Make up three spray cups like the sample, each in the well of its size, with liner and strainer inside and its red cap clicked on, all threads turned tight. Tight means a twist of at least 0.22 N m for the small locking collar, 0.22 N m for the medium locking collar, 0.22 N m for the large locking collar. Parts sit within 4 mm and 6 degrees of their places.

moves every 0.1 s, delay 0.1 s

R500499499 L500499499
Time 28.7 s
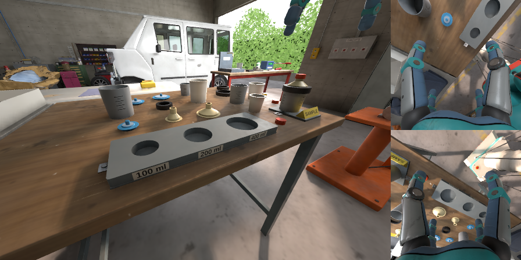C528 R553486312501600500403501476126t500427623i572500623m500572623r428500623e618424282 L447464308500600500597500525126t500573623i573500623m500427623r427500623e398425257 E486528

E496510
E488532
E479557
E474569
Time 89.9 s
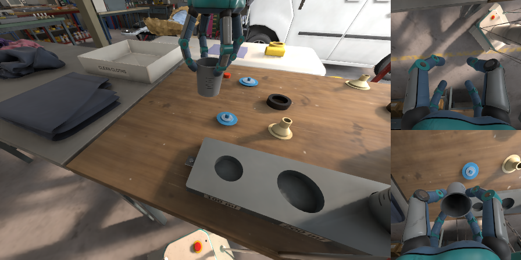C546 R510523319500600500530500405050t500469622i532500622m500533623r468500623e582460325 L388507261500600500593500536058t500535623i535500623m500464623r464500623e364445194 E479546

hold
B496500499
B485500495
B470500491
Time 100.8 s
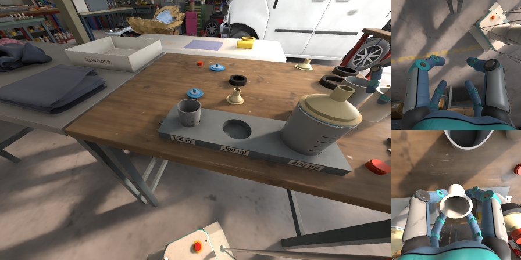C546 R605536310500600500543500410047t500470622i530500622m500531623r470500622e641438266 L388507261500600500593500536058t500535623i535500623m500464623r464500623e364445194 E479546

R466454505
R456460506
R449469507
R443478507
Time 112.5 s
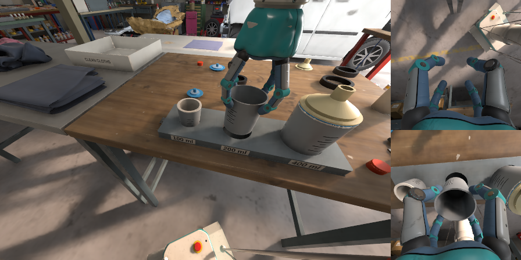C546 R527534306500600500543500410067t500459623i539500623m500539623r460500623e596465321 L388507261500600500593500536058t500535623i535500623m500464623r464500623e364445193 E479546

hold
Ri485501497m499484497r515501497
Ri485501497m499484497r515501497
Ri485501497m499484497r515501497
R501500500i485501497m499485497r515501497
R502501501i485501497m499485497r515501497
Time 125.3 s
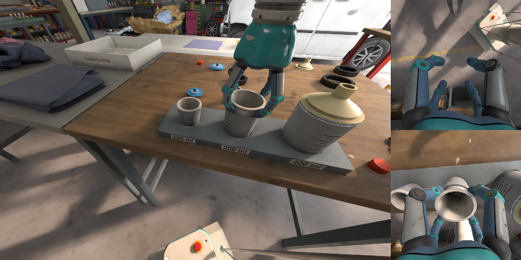C546 R528537307500600500543500410063t500461623i537500623m500538623r463500623e597466321 L388506261500600500593500536058t500535623i535500623m500464623r464500623e364444193 E479546

R501503500t500497500i503500500m500503500r496500500
Rt500496500i504500500m500504500r495500500
Rt500491500i511500500m500510500r486500501
R501496500r485500501
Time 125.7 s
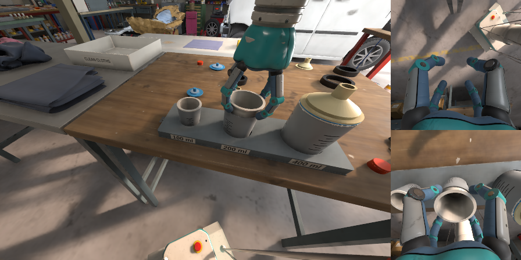C546 R528538308499600500543500410070t500458623i541500623m500541623r460500622e598466321 L388506261500600500593500536058t500535623i535500623m500464623r464500623e364444194 E479546

R501490499r486500501
R500481499500500500500r497500500
R500475499r502500500
R500477500r504500500
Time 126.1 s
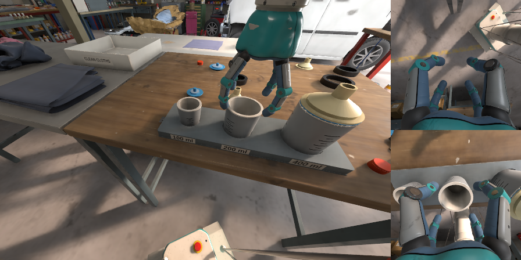C546 R528534307500600500543500410085t500451623i549500623m500549623r446500623e598464321 L388506261500600500593500536058t500535623i535500623m500464623r464500623e364444193 E479546

R500483499
R500491499
hold
hold
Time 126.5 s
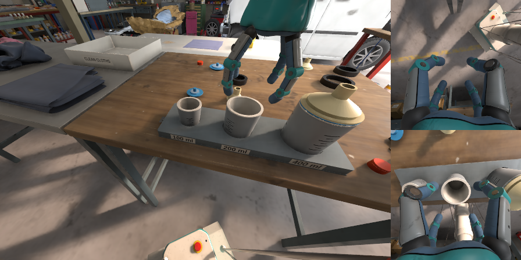C546 R528527307500600500543500410085t500451623i550500623m500549623r450500623e599460321 L388506261500600500593500536058t500535623i535500623m500464623r464500623e364444193 E479546

hold
R497500507t500508500i492500500m500492500r508500500
R492501516t500511500i488500500m500488500r512500500
R485503526t500511500i488500500m500488500r512500500
R480504534t500511500i488500500m500488500r512500500
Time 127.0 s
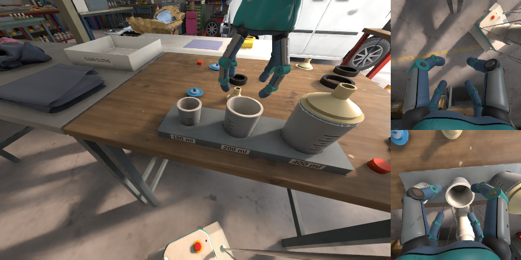C546 R526528312500600500543500410069t500459623i542500623m500542623r458500623e597461321 L388506261500600500593500536058t500535623i535500623m500464623r464500623e364444194 E479546

R475505544t500511500i488500500m500488500r512500500
R471507551t500501500i498500499m500498499r503500499e470505508
R469509554t500505499i492500498m500492498r508500498
R469510553t500503500i497500500m500498500r503500500
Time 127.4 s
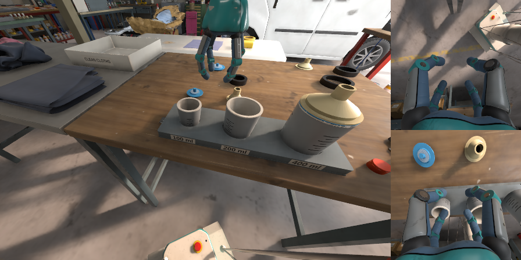C546 R514532332500600499543499410051t500467623i532500623m500532623r468500623e587464324 L388506261500600500593500536058t500535623i535500623m500464623r464500623e364445193 E479546

R473514548t500505499i494500499m500494499r506500499
R477516542t500501501i499500501m500499501r501500501
R484519529t500501500i498500500m500498500r502500500
R491520516t500504499i495500499m500495499r505500499
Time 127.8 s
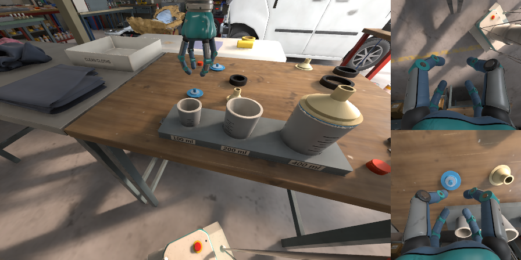C546 R503538351500600499543499410043t500471623i528500623m500528623r472500623e571469326 L388507261500600500593500536058t500535623i535500623m500464623r464500623e364445193 E479546

R496516507t500501500i499500500m500499500r501500500
R499509502t500504499i495500498m500494498r506500498
Rt500500501i500500501m500500501r501500500
R501500499t500503499i495500499m500495499r505500499
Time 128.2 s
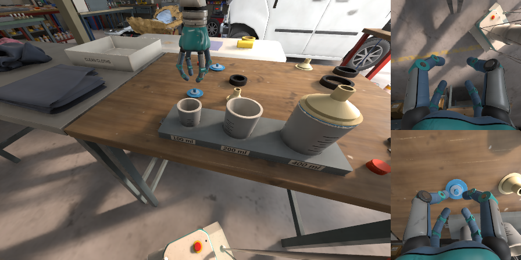C546 R502545355500600500543500410036t500474622i524500622m500524622r476500622e566474325 L388507261500600500593500536058t500535623i535500623m500464623r464500623e364445193 E479546

Rt500498501i503500502m500503502r496500502
Ri503500501
R500500499t500502501i498500501m500498501r501500501
R501511500t500511500i489500500m500488500r512500500
R502522501t500512500i488500500
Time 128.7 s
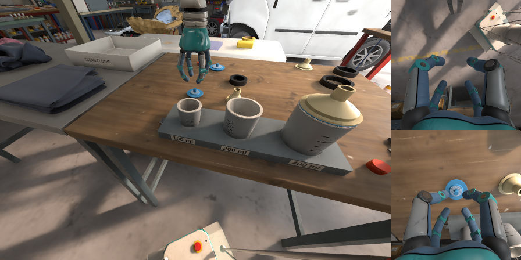C546 R502545355500600500543500410038t500474623i525500623m500525623r474500623e566474325 L388507261500600500593500536058t500535623i535500623m500464623r464500623e364445193 E479546

R502524500t500512500i488500500m500487500r513500500
R501519500t500502499i496500498m500496498r504500498
R500510499t500506498i491500496m500491496r509500496
R501504499t500501500i499500500m500498500r501500500
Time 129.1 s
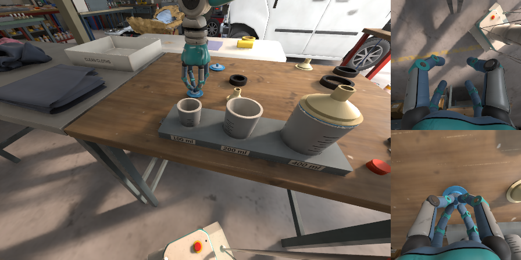C546 R502554355500600500544500410012t500487623i513500623m500512623r488500623e565479324 L388507261500600500593500536058t500535623i535500623m500464623r464500623e364445193 E479546

Rt500504499i495500499m500495499r505500499
Rt500507497i490500496m500490496r510500496
Rt500509495i487500493m500487493r513500493
hold
R500498500t500508496
R500494499
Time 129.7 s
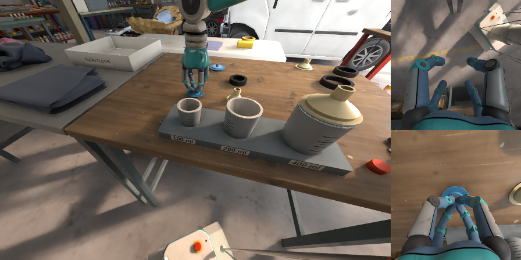C546 R502556355500600500544500410007t500489622i510500622m500509622r490500622e565480324 L388507261500600500593500536058t500535623i535500623m500464623r464500623e364445194 E479546

R500489498
R500480495
R499473489
R498467479
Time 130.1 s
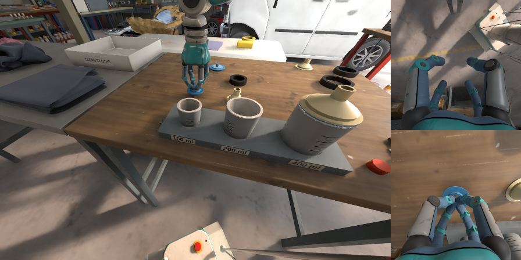C546 R502552354500600500543500410007t500489622i510500622m500509622r490500622e566478325 L388507261500600500593500536058t500535623i535500623m500464623r464500623e364445193 E479546

R497464468
R496465457
R496467449
R495471444
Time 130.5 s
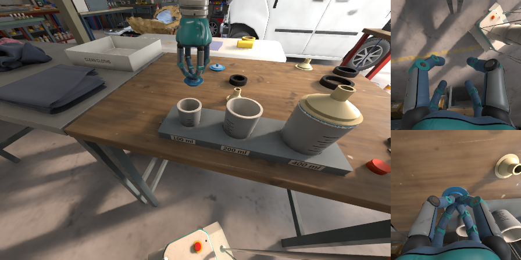C546 R501538342500600500543500410007t500489622i510500622m500509622r490500622e571470326 L388507261500600500593500536058t500535623i535500623m500464623r464500623e364445193 E479546

R495478444
R496492451499500499500
R497507463
R498515479
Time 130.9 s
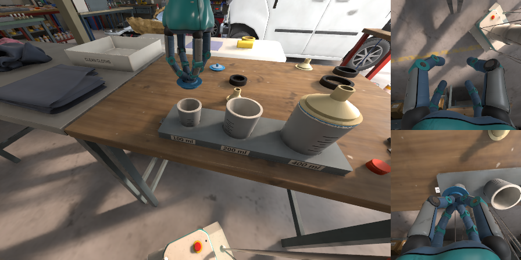C546 R499529319500600500543500410007t500489622i510500622m500509622r490500622e570465326 L388507261500600500593500536058t500535623i535500623m500464623r464500623e364445194 E479546

R499516492
R500511498
R500505499
hold
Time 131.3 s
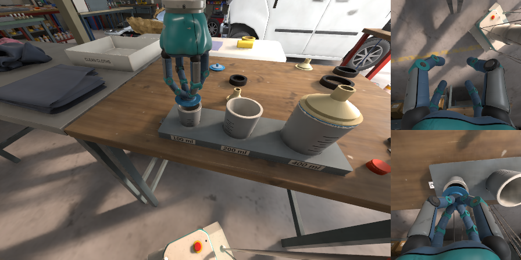C546 R498535314501600500543500410007t500489622i510500622m500509622r490500622e569469326 L388507261500600500593500536058t500535623i535500623m500464623r464500623e364445193 E479546

hold
hold
R501499501
R502499502
R502499502
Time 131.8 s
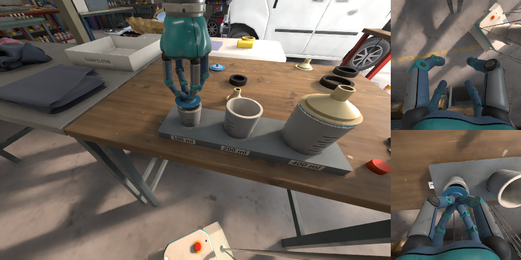C546 R498536314500600500543500410007t500489622i510500622m500509622r490500622e569469326 L388507261500600500593500536058t500535623i535500623m500464623r464500623e364445194 E479546

R502500502
R501501502
R501503501
R500504499
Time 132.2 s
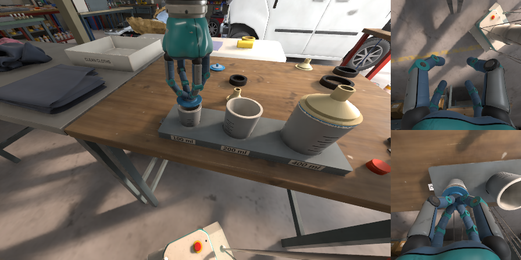C546 R499537315500600500543500410007t500489622i510500622m500509622r490500622e569470326 L388507261500600500593500536058t500535623i535500623m500464623r464500623e364445194 E479546

R500504499
R500504499
R501504499
R501504499
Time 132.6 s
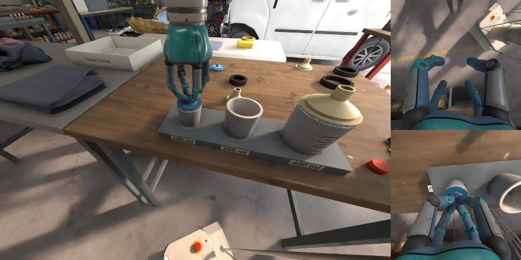C546 R499539315500600500543500410007t500489622i510500622m500509622r490500622e569471326 L388507261500600500593500536058t500535623i535500623m500464623r464500623e364445194 E479546

R500504500
R500499499
R501497499
hold
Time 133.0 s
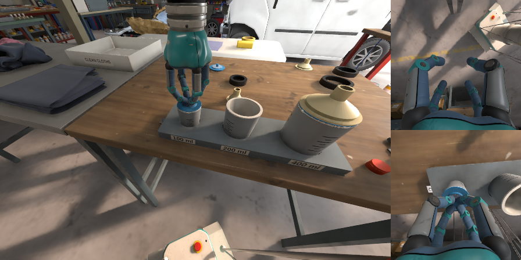C546 R499540315500600500543500410007t500489622i510500622m500509622r490500622e569472326 L388507261500600500593500536058t500535623i535500623m500464623r464500623e364445194 E479546

hold
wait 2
R500498500t500506497i490500495m500489494r510500494
R500497500t500502499i496500498m500495498r504500498
Rt500499500i501500500m500501500r499500500
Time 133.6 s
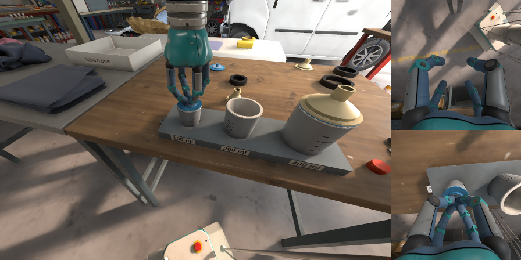C546 R499540315500600500543499410007t500488623i510500622m500509622r490500622e569471326 L388507261500600500593500536058t500535623i535500623m500464623r464500623e364445194 E479546

Rt500498500i502500500m500502500r498500500
R500495499t500497500i503500500m500503500r497500500
R501491500t500496500i504500500m500504500r496500500
R504485502t500490500i510500500m500512500r489500500
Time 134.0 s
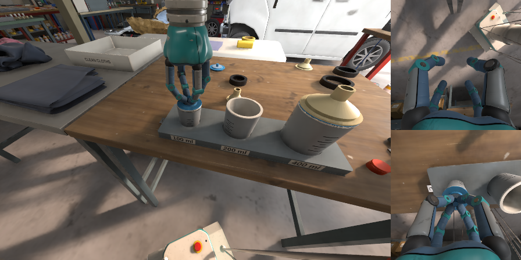C546 R499538315500600500543500410013t500485623i513500622m500511623r487500622e569471326 L388507261500600500593500536058t500535623i535500623m500464623r464500623e364445193 E479546

R510480507t500483500i518500500m500520500r482500500
R523481518501500500500
R535486529i511500501r489500501
R542493534
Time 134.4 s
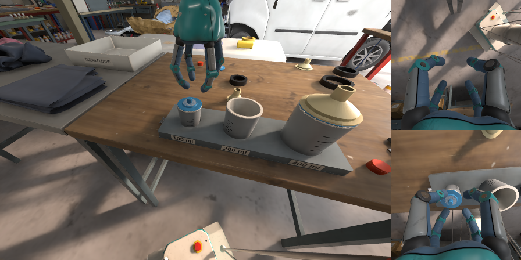C546 R506531321501600501543500410046t500469623i528500622m500529623r472500622e575466326 L388507261500600500593500536058t500535623i535500623m500464623r464500623e364445194 E479546

R543498535
R542502536i502500500
R541505535i501500500r499500500
R538510532
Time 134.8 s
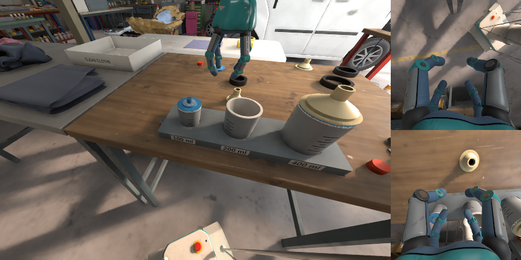C546 R524531336500600500543500410051t500468623i532500623m500532623r469500623e592464323 L388507261500600500593500536058t500535623i535500623m500464623r464500623e364445194 E479546

R533514527
R522517518
R512517510501500501500
R505514504
